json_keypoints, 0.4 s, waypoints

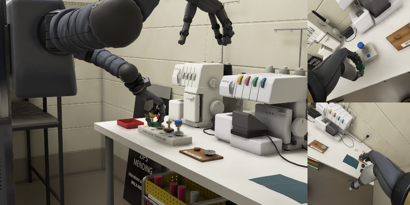R 380 -363 1138, 0 0 -100, 100 0 0, 96, tips 15 -12 123, 21 106 124, 4 106 125, -13 107 122, -28 104 102. L 479 136 824, 1 0 -100, -99 -14 -1, 21, tips 15 -29 124, 24 -66 125, 6 -65 125, -10 -43 56, -22 -42 51. Base. Camera -169 -1252 1134, 42 90 -15, 91 -42 1
{"right": {"points": [380.0, -362.5, 1257.9, 321.9, -362.5, 1137.9, 437.9, -362.6, 1137.8], "thumb": [14.9, -12.0, 123.1], "index": [21.1, 105.7, 124.2], "middle": [3.9, 106.3, 125.3], "ring": [-12.5, 106.7, 121.6], "little": [-28.2, 104.4, 102.2]}, "left": {"points": [478.5, 136.1, 944.5, 458.8, 133.1, 824.3, 499.6, 139.0, 824.6], "thumb": [14.7, -28.9, 124.1], "index": [23.7, -65.5, 124.9], "middle": [5.9, -64.9, 125.0], "ring": [-10.0, -42.7, 55.7], "little": [-21.9, -42.0, 51.1]}, "base": [0.0, 0.0, 0.000]}

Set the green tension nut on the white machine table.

{"right": {"points": [380.3, -362.3, 1258.0, 322.2, -362.4, 1138.0, 438.2, -362.5, 1138.0]}, "left": {"points": [463.0, 127.2, 891.0, 449.7, 125.5, 771.0, 476.1, 127.7, 771.0], "thumb": [16.2, -45.2, 119.4], "index": [22.4, -56.8, 122.3], "middle": [5.9, -58.0, 122.7], "ring": [-9.8, -43.1, 55.8], "little": [-21.5, -42.0, 51.1]}, "base": [0.1, 0.0, 0.000]}
